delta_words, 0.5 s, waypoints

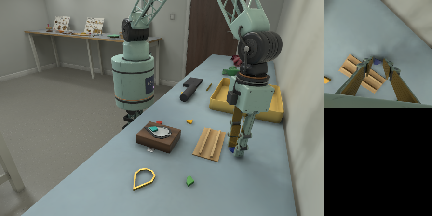R 271 433 557, 0 100 0, 10 0 -100, 42. Camera 462, 1 46 89, 100 -2 0

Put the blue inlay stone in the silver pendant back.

R up 5 close 15
